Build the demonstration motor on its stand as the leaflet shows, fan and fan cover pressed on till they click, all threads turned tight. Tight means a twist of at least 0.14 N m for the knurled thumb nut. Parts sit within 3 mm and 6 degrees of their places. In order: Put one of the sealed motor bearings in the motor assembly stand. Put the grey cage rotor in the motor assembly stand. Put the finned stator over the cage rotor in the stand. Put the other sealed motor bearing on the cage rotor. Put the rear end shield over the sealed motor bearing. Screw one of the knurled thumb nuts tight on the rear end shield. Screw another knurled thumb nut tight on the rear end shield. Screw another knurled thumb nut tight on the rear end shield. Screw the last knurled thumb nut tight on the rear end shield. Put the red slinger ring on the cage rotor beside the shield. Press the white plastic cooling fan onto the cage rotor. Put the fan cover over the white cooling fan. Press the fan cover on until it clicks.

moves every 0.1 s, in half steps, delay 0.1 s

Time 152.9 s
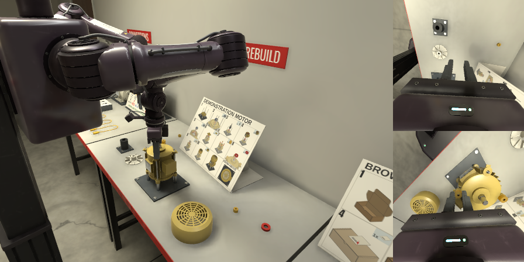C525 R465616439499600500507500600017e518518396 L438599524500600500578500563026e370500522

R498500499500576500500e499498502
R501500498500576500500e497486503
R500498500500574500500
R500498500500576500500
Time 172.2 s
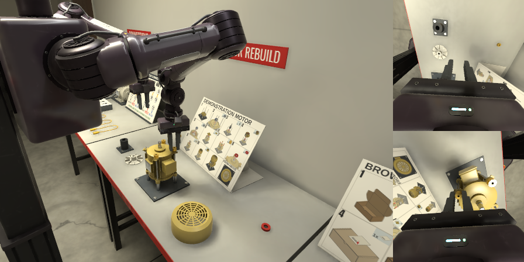C525 R481615452500600500401500486017e516510397 L438599524500600500578500563026e370499522

R502500494500616500500e507524492
R502500494500616500500
R503500497501616498500
R503500497501614498500e504522495
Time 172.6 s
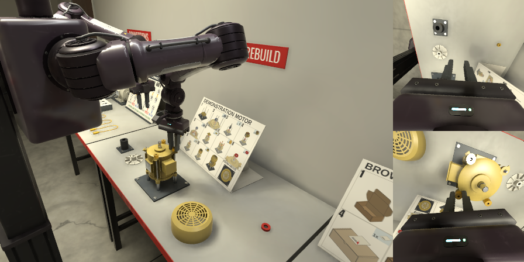C525 R481615452500600500420500559016e518514396 L438599524500600500578500563026e370500522

R504500495500614500500
R504500495500616500500
R504500495500616500500e498498506
R504502495500616500500
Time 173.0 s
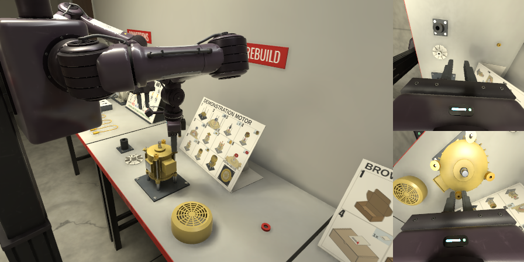C525 R481615452500600500495500600016e519519394 L438599524500600500578500563026e370500522

R504502495498616499500e500504503
R505502494498614499500e499498504
R504502493500614500500e499502502
R504502493500616500500e500500500
